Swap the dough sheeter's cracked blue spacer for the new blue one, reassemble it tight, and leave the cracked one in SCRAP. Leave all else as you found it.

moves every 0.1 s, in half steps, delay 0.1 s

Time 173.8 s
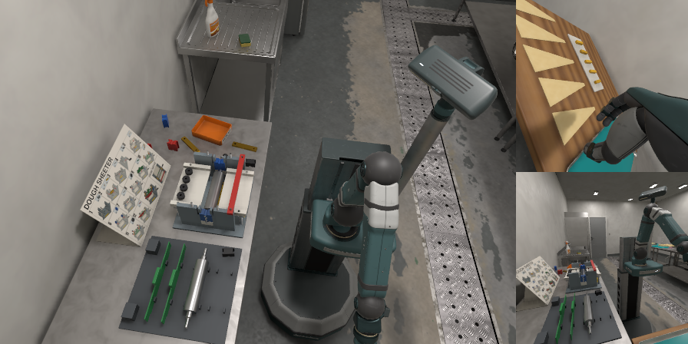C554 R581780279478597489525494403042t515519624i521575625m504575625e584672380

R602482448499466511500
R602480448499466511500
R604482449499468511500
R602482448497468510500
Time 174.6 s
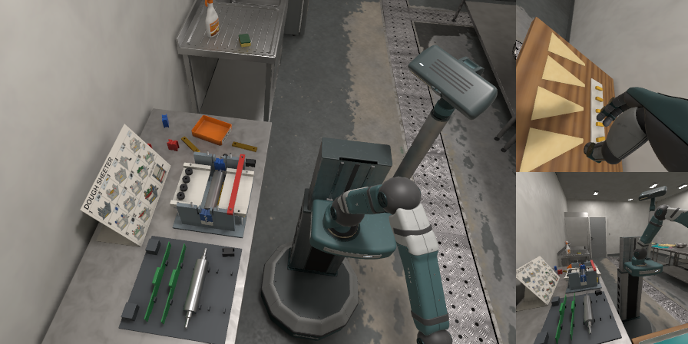C554 R621772257471593476567501426042t515519624i521575625m504575625e594679363

R599482450495474509500
R596482451495474509500
R595484453495476509500
R581486461495478509500
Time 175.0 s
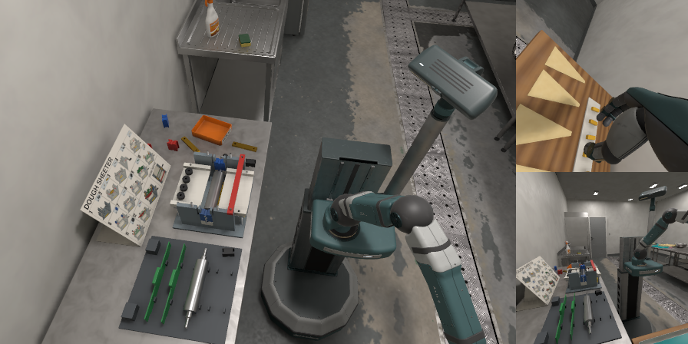C554 R641768246470590468580505440042t515519624i521575625m504575625e602685354

R561488471495484506500
R539492482496490503500
R518496491
hold
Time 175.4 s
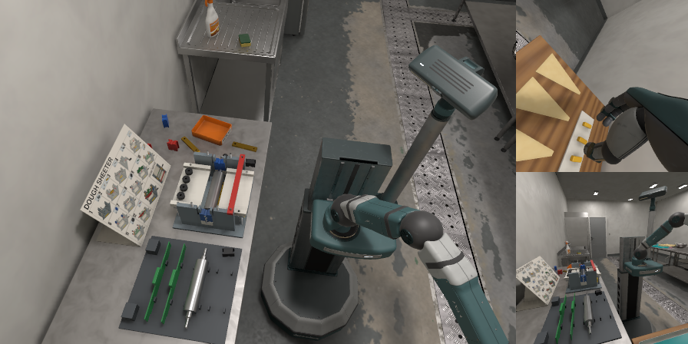C554 R654765239470587462586508450042t515519624i521575625m504575625e608692348

hold
hold
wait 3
R497500501
hold
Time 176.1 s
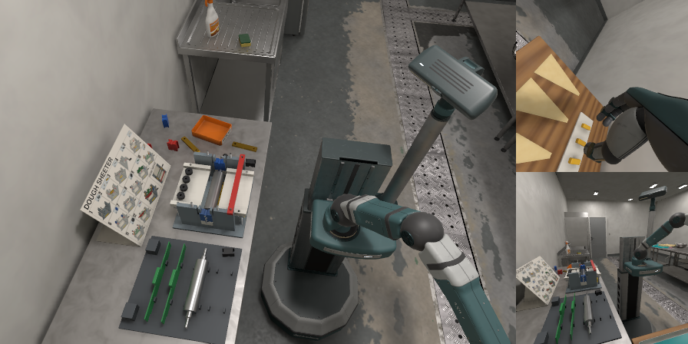C554 R655765239470587462586508450042t515519624i521575625m504575625e608692347

hold
hold
B498500500
B493500500
B485500500
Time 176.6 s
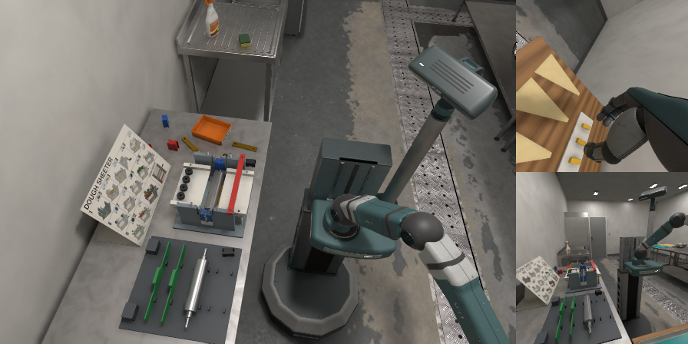C554 R655765239470587462586508450042t515519624i521575625m504575625e608692348

B476500500
B468500500
B460500500
B453500499
